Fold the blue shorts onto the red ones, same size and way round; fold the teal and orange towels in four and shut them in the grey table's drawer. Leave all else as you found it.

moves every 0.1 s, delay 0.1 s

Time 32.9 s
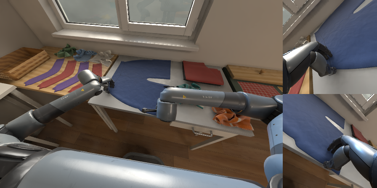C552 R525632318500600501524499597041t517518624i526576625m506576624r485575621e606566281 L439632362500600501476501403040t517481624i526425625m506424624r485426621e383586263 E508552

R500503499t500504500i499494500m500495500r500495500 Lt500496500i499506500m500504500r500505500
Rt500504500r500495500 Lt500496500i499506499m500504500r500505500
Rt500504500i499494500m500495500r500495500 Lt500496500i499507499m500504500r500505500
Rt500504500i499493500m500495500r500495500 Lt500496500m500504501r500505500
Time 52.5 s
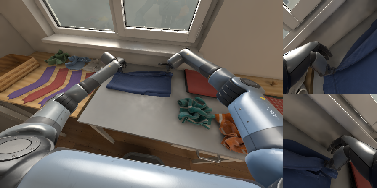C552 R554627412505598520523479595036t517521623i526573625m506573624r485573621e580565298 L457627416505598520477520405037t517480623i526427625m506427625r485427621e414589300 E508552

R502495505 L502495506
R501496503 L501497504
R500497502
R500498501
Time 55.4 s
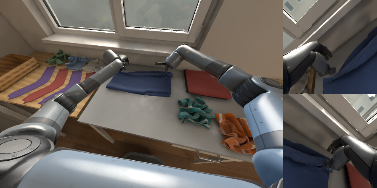C552 R547617402506596526523473594036t517520623i526573625m506573624r485573621e590561295 L464618412506596526477527406037t517480623i526427625m506427625r485427621e413589299 E508552

R495501491504500499500 L527499481504501498500
R496501493504500499500 L527500482504501498500
R496502494504500499500 L527502482504500499500
R496504494504500499500 L527502482504500499500
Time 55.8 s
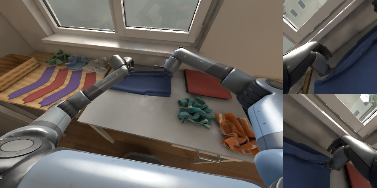C552 R545617398508595532523467592036t517520623i526573625m506573624r485573621e593561293 L475618405508594532477533408037t517480623i526427625m506427625r485427621e414595295 E508552

R496505493504500499500 L527502482504500499500
R497508493504500499500 L527505483504500499500e508511494
R497513494 L522511487
R498518496 L514517491
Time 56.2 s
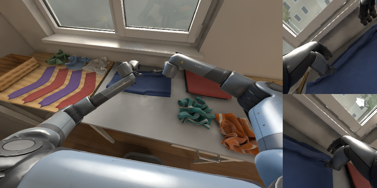C552 R544620396509592538522461589036t517520623i526573625m506573624r485573621e594563292 L488620397509592538478539411037t517480623i526427625m506427625r485427621e418601292 E508552

R498517497 L508518495
R499513498 L505514497
R499506499 L503507498
hold
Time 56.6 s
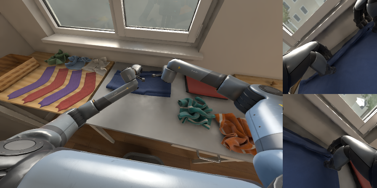C552 R543626394509592538522461589036t517520623i526573625m506573624r485573621e593566291 L492627395509592538478539411037t517480623i526427625m506427625r485427621e421604290 E508552

hold
R500500500
R500502500 L499501500
R500503500500500499500 L500502500
R500504500 L500503501500500499500
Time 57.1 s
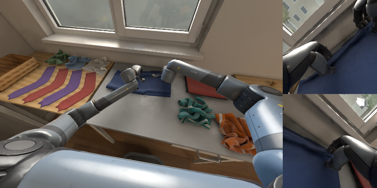C552 R543627394509592538522461589036t517520623i526573625m506573624r485573621e593567292 L491627395509592538478539411037t517480623i526427625m506427625r485427621e421605290 E508552

R500504500 L500504501
R500504500 L500504500
R500503500 L500503500
R500502500
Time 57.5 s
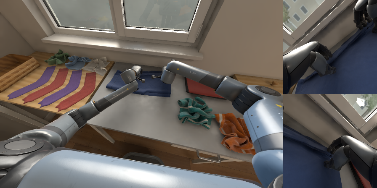C552 R543629395510592538522461589036t517520623i526573625m506573624r485573621e592567292 L492629395510592538478539411037t517480623i526427625m506427625r485427621e421605289 E508552

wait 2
Rt500500501
hold
L501501500
Rt499500500
R500501500
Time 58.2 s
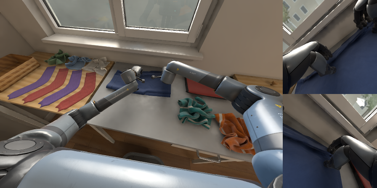C552 R543629395510592538522461589036t517521624i526573625m506573624r485573621e592568292 L492629395510592538478539411036t517480623i526427625m506427625r485427621e421605289 E508552

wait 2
Rt500499500
R501499501 L500499501
R501498503 L501497503
R502497505 L502497507
R502498507 L504498510
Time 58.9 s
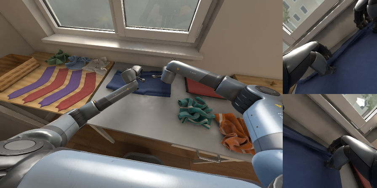C552 R543629395510592538522461589037t517520624i526573625m506573624r485573621e592567292 L492628396510592538478539411036t517480623i526427625m506427625r485427621e421605290 E508552

R502499508 L504498511
R502499508 L503499511
R502499507 L503500512
R502499507 L504499512
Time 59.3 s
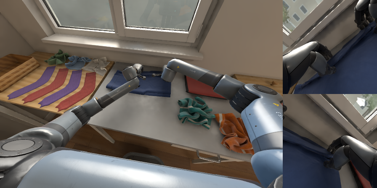C552 R544628399510592538522461589037t517520624i526573625m506573624r485573621e590567293 L493628401510592538478539411036t517480623i526427625m506427625r485427621e425603293 E508552

R502500507 L503500512500500501500
R502500506 L503500512
R501500506 L503500512
R502499507 L503499512
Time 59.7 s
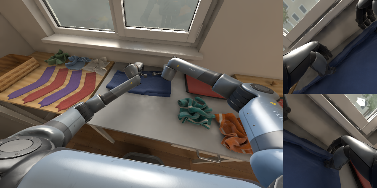C552 R545628402510592538522461589037t517520624i526573625m506573624r485573621e589567294 L495628407509592538478539411036t517480623i526427625m506427625r485427621e428601296 E508552

R502499508 L503499512
R502500508 L503498512
R502500508 L503498512
R503499509t501501500 L503498512
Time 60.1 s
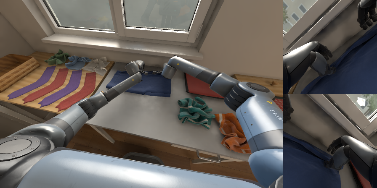C552 R546628405510592538522461589037t516520624i526573625m506573624r485573621e586567295 L496627412509592538478539411036t517480623i526427625m506427625r485427621e432599300 E508552

R503498509 L503499512
R502499509 L503498512
R502499509 L503498512
R502499509 L503498512
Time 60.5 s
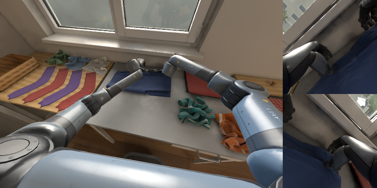C552 R547628409510592538522461589037t517520624i526573625m506573624r485573621e584567296 L497627417509592538478539411036t517480623i526427625m506427625r485427621e437596303 E508552

R503499509t499502499 L504498512
R503499508 L503498510
R502499507 L502498508
R501499505 L502499506
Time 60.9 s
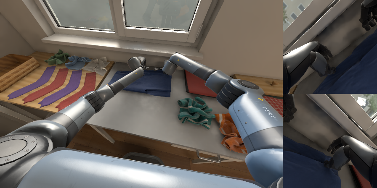C552 R548627412510592538522461589036t517521623i526573625m506573624r485573621e581567298 L499626422509592538478539411036t517480623i526427625m506427625r485427621e442593306 E508552

R501499503 L502499504
Rt500499501
hold
hold
hold
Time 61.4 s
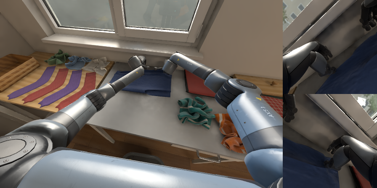C552 R548627414510592538522461589036t517521624i526573625m506573624r485573621e579567298 L499626424509592538478539411036t517480623i526427625m506427625r485427621e444591307 E508552

hold
R499493497t500495500i500505500m500505501r500505500 L498494495t500506500i501494500m500494500r499494500
R498485492500499501500t500489500i501511500m500510501r499511500 L495488490t500511500i501489500m500488500r499488500e482502497
R498478484t500484500i501515500m500515500r499514500 L490483483t500516500i501485500m500484500r499485500
R498477477500500500500i501512500m500512500r499513500 L485480479i501489500r499489500
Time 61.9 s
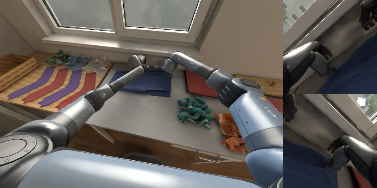C552 R548624412509592538522461589045t517516624i526578625m506578625r485578621e582565297 L498623422510592538478539411046t517484624i526421625m506422625r485421621e440592306 E508552

R498478474499500500500e524491489 L481479478499500500500
R499480473497500501500m500503500e523492488 L479481478498500501500
R502482474495500501500 L477483478495500501500r500499500
R505483474493500501500 L476484478493500502500
